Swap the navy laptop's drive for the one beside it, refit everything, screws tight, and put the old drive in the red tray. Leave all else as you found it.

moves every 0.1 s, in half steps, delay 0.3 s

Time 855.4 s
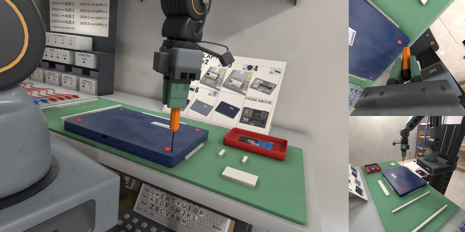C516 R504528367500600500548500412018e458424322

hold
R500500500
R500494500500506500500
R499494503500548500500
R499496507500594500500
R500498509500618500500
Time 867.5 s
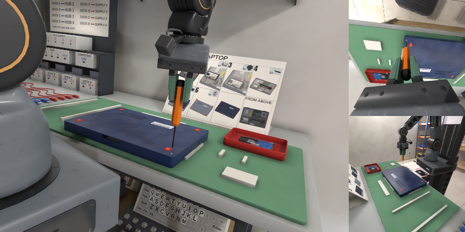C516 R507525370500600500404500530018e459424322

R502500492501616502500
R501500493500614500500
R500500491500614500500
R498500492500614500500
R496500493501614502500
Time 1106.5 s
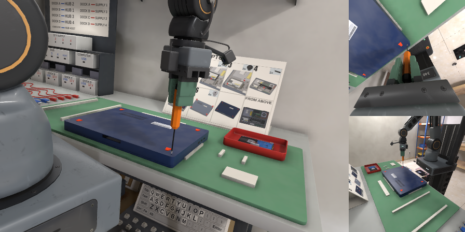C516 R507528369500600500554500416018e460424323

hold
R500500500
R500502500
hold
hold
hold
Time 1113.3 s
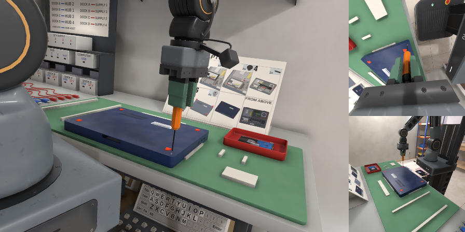C516 R507528367500600500458500409018e460424323

R498500508499384498500
R497504504500426500500
R500508500500480500500
R503506496501546502500
R502504495500596500500
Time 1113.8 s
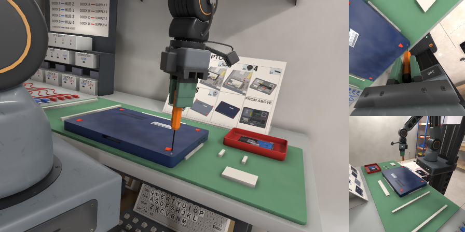C516 R507528369500600500552500415018e460424324

R501506493500620500500
R501506493500624500500
R499506494501624502500
R497506495501626502500
R494506494500626500500
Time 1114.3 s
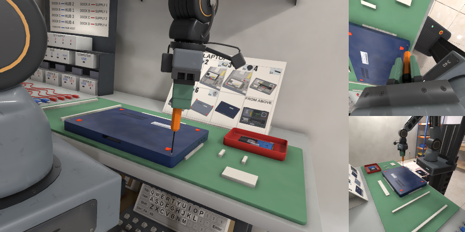C516 R507529368500600500478500402018e460424323

R494506497500626500500
R494506497501626502500
R495506498501626502500
R493506499501626502500
R492506502501624502500
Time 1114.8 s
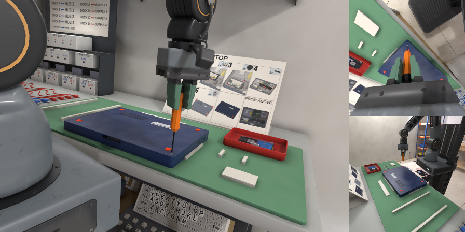C516 R506529366500600500403500477018e459424322

R493506504501624502500
R494506506501626502500
R495506507501626502500
R497506506501626502500
R498506508501624502500
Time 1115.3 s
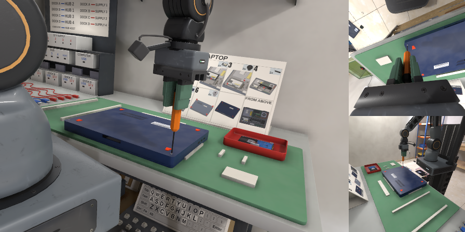C516 R505529367500600500437500578018e458424322

R499506507501624502500
R502506508502626499500
R502506508502626499500
R504506507501626502500
R507506505501626502500
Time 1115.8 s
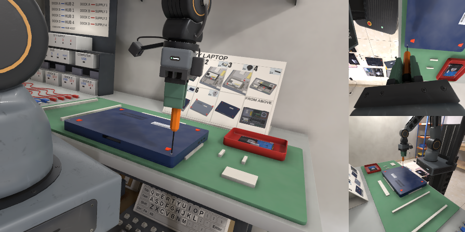C516 R504529369500600500543500590018e459424323

R506506503503626501500
R505506502502624499500
R507506501500624500500
R507506501501618502500
R504506500500576500500
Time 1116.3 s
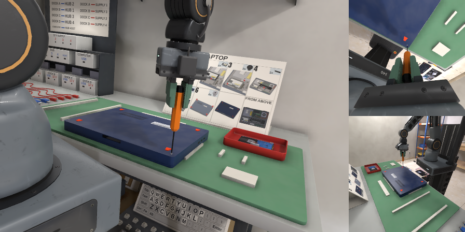C516 R506529370500600500600500501018e460424324

R502506499502530499500
hold
hold
R500500500500502500500
R500494500500494500500
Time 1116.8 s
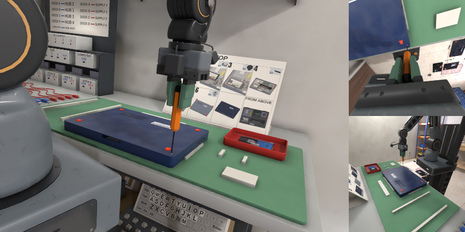C516 R507529369500600500586500448018e461424324

R497494502500452500500
R494496501500406500500
R494498501500382500500
R493500499500378500500
R494500497500376500500
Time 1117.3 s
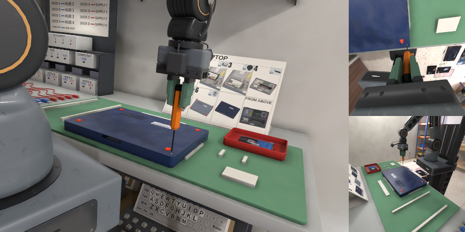C516 R506528370500600500598500480018e460424323

R494500497500376500500
R494500494500378500500
R496500493502378499500
R499500494502378499500
R501500493499376498500
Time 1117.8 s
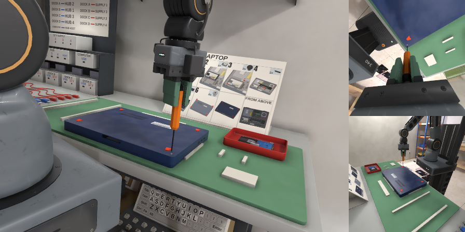C516 R504528369500600500561500579018e459424322

R501500493499376498500
R502500492499376498500
R503500494500378500500
R506500494500378500500
R507500496499378498500
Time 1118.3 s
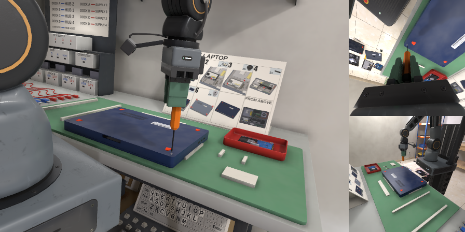C516 R504528367500600500455500589018e458424321

R508500498499376498500
R507500501499376498500
R507500501500378500500
R505500502500378500500
R506500503500376500500
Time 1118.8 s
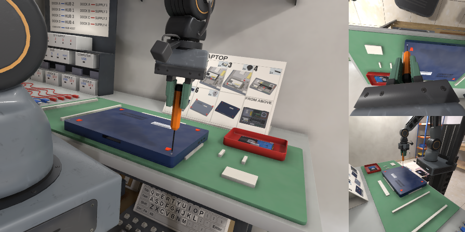C516 R506528366500600500400500499018e459424322

R506498506499376498500
R504498507499376498500
R502500508500378500500
R501500506500378500500
R499500507502376499500
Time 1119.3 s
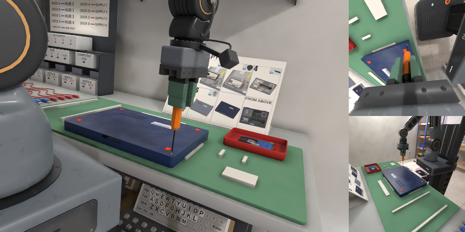C516 R507528367500600500458500409018e460424323

R497500506502384499500
R497504504500426500500
R501508502500480500500
R503508498500546500500
R502504495500596500500
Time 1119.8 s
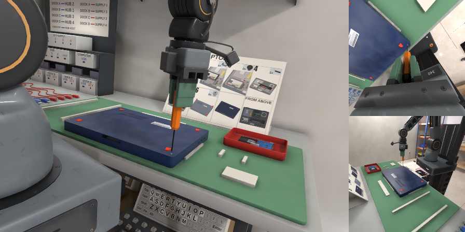C516 R507528369500600500552500414018e460424323

R501506493500620500500
R501506493501624502500
R498506492501624502500
R496506493501626502500
R494506494500626500500
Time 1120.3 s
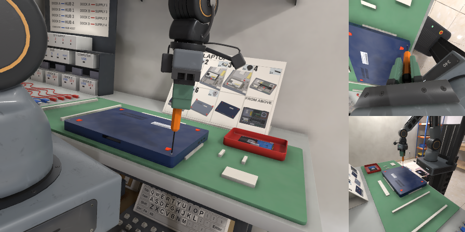C516 R508529368500600500478500402018e460424323

R494506497501626502500
R494506497501626502500
R493506499501626502500
R494506501501626502500
R492506502501626502500
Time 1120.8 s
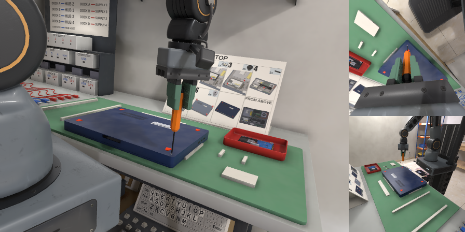C516 R506529366500600500406500466018e459424322

R493506504501626502500
R494506506501626502500
R495506507501624502500
R497506506501624502500
R498506508503626501500
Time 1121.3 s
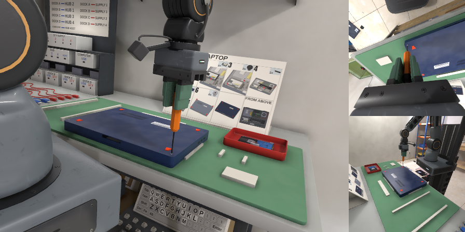C516 R504529367500600500437500578018e459424322

R499506507503626501500
R502506508501626502500
R504506507501626502500
R504506507501626502500
R505506504502626499500
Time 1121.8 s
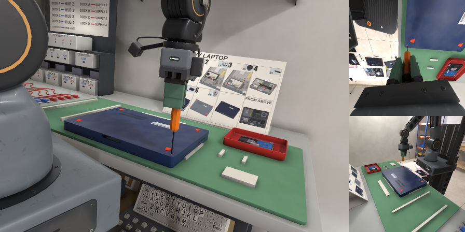C516 R504529369500600500543500590018e459424323

R506506503502626499500
R508506502501626502500
R507506501501626502500
R506506499500618500500
R503506498502576499500
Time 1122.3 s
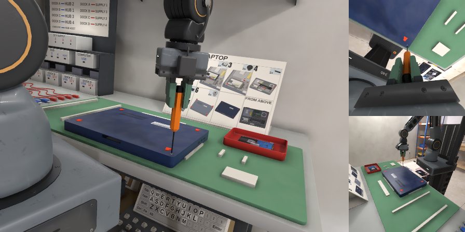C516 R506529370500600500599500512018e460424324

hold
hold
R501506502500502500500
hold
R500506500
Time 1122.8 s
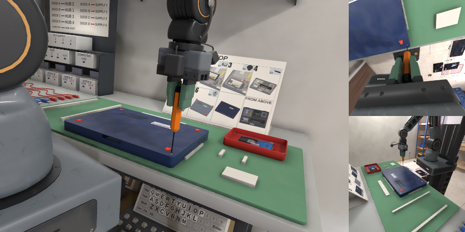C516 R507529369500600500585500448018e461424324

hold
R500500500
R500494500500494500500
R497494502500452500500
R494496501500406500500
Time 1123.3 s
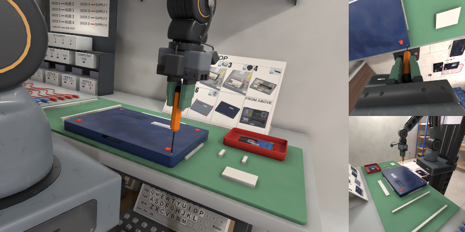C516 R507529369500600500585500448018e461424324

R494498501500382500500
R493500499500378500500
R494500497500376500500
R493500495500376500500
R494500494500378500500
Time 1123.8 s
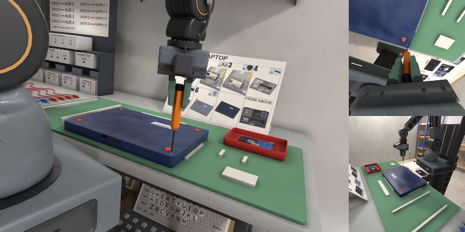C516 R505528370500600500597500523018e460424323

R496500493502378499500
R499500494502376499500
R501500493499376498500
R501500493499378498500
R503500494499378498500
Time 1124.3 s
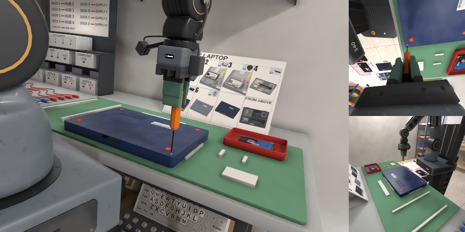C516 R504528368500600501521499598018e458424322

R503500494500376500500
R506500494500376500500
R507500496499376498500
R508500498499378498500
R506500499499378498500
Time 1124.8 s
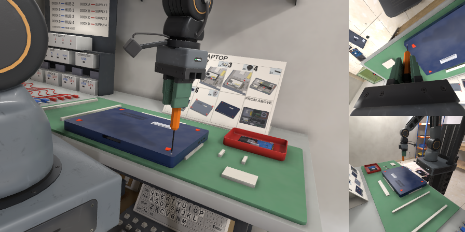C516 R505528367500600500421499561018e458424321

R507500501500376500500
R506500503500376500500
R506500503499378498500
R506498506499378498500
R504498507500376500500
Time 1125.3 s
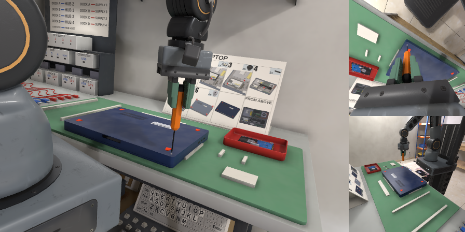C516 R507528366500600500410500456018e459424322

R502500508500376500500
R501500506502376499500
R499500507502378499500
R498500505500386500500
R497504504500426500500
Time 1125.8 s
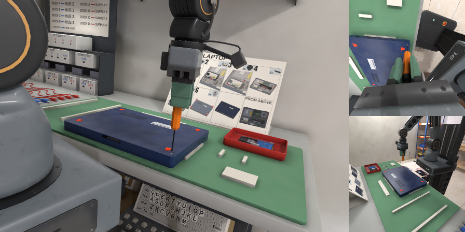C516 R508528368500600500501500400018e460424323

R498508501500480500500
R501508497500544500500
R502504495500594500500
R503504494500620500500
R501506493501626502500
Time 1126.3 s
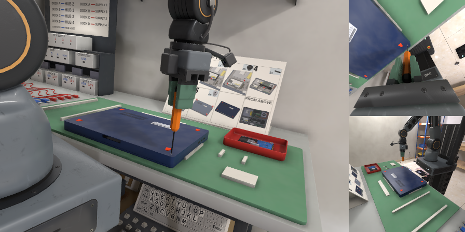C516 R507529369500600500541500409018e461424324

R499506494501626502500
R496506493500626500500
R494506494500624500500
R495506496501624502500
R494506497501626502500
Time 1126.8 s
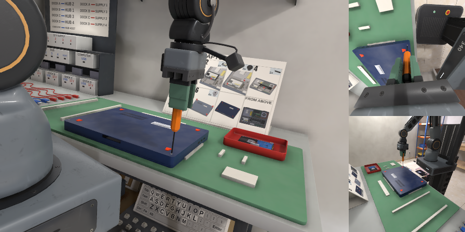C516 R507529367500600500438500422018e460424323

R493506499501626502500
R491506500501626502500
R492506502501626502500
R493506504501626502500
R494506506501626502500
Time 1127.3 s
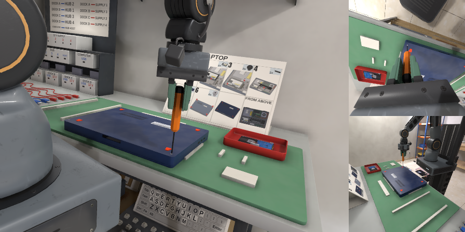C516 R505529366500600500402500522018e459424322

R497506506501624502500
R497506506501624502500
R498506508503626501500
R499506507503626501500
R502506508501626502500
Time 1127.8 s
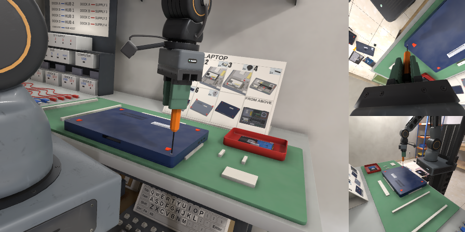C516 R504529367500600500466500594018e459424322

R504506507501626502500
R504506507500626500500
R505506504502624499500
R506506503503624501500
R508506502503626501500
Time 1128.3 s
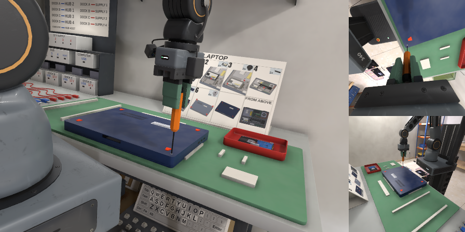C516 R505529369500600500578500563018e460424323

R507506501501626502500
R506506499500618500500
R503506498500576500500
R502506499500530500500
hold
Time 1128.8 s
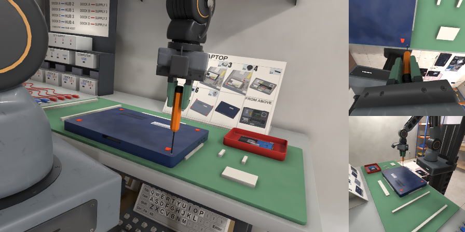C516 R506529370500600500591500459018e461424324

hold
R500500500
R500494500500494500500
R498494501502454499500
R494496501502408499500
R494498501500384500500
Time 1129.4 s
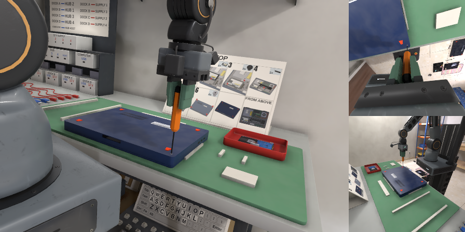C516 R507529370500600500586500448018e460424324

R493500499499380498500
R494500497499380498500
R493500495500380500500
R495500496500380500500
R497500495500380500500
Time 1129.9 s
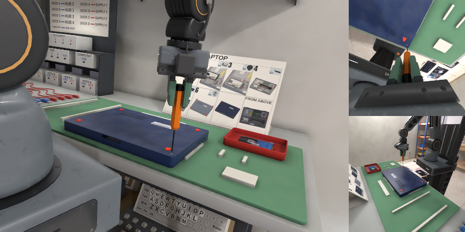C516 R505528370500600500598500522018e459424323

R499500494499380498500
R499500494499380498500
R501500493500380500500
R502500492498380501500
R503500494499380498500
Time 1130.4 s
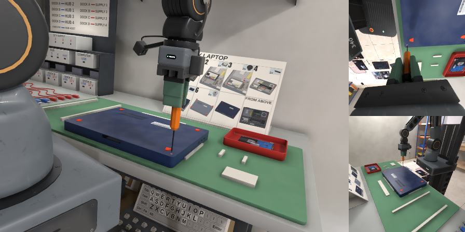C516 R504528368500600500515500599018e458424322

R504500495499380498500
R506500494500380500500
R507500496500378500500
R506500499499378498500
R507500501499388498500
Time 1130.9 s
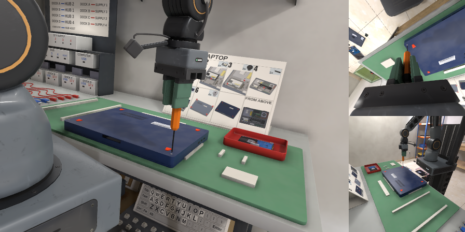C516 R505528367500600500419500559018e458424321

R505504502500428500500
R503508501
hold
hold
R497504499500550500500
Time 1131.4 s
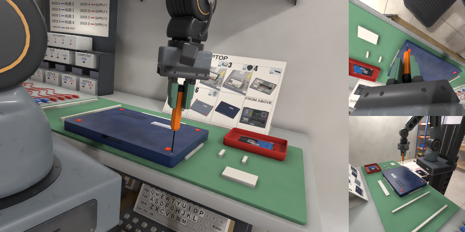C516 R506529366500600500403500476018e459424322

R493506499500600500500
R491508500500622500500
R492508502500624500500
R493508504501626502500
R496508505501626502500
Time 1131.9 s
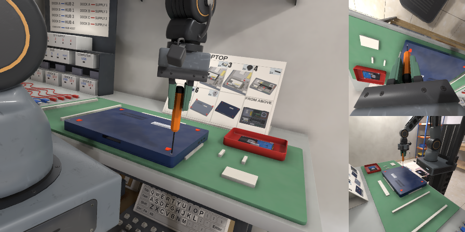C516 R505529366500600500402500520018e459424322

R497508506501626502500
R497508506501622502500
R498508505500600500500
R500508504502576499500
R500508504500566500500
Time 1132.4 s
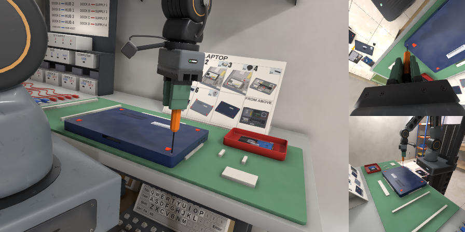C516 R504529367500600500475500597018e459424322

R500508504501564502500
R502508503501562502500
R502508503502562499500
R502508503502564499500
R500500500500486500500
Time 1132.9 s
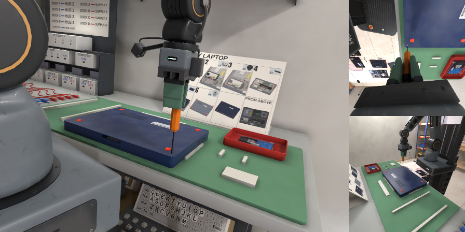C516 R504529369500600500540500592018e459424323

hold
hold
hold
hold
R500494500
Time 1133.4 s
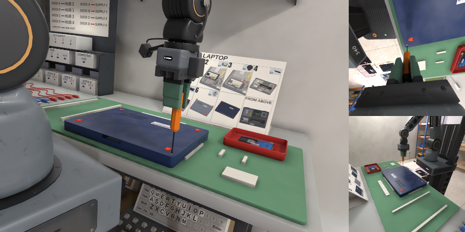C516 R504529369500600500548500588018e459424323

R502488503500492500500
R503480521500456500500
R504478544500418500500
R507484574500398500500
R511494597500392500500
R513500610500392500500
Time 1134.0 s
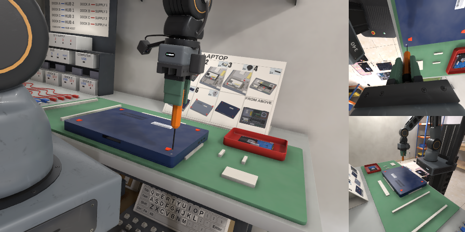C516 R505526372500600500529500596018e459424324

R512502612501392502500
R514500611501392502500
R516500615502392499500
R518500614502394499500
R517502617502394499500
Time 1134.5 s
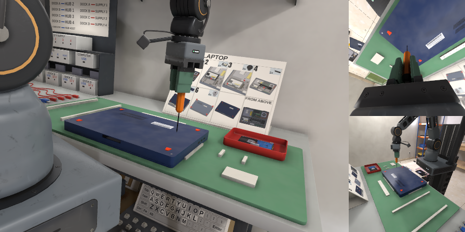C516 R508525398499600499437500578018e468431341

R517502617503392501500
R518502614503392501500
R517512600502394499500
R515524581502394499500
R510532551502392499500
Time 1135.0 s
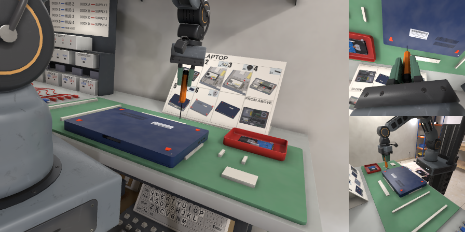C516 R512525428499600499400499491018e475445361

R507532528502400499500
R504520511502436499500
hold
R502500499
R501500497500500500500
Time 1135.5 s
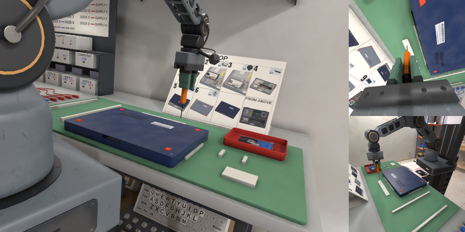C516 R515531444500600499447499415018e479458371

hold
hold
R500498500
hold
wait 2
R500504500
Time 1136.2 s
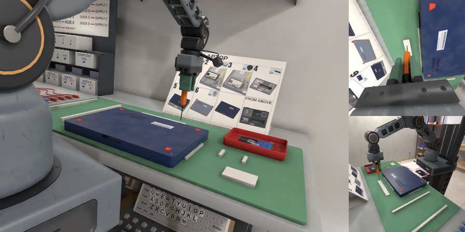C516 R515532444500600500451499413018e479458371

R500508500
R502510499
R502508499
R500508500
R500506500
hold
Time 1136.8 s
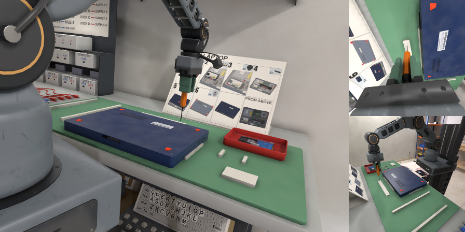C516 R516533443500600499451499413018e479458372

R500498500
R500496500
R500494500
R500492500
R500490500
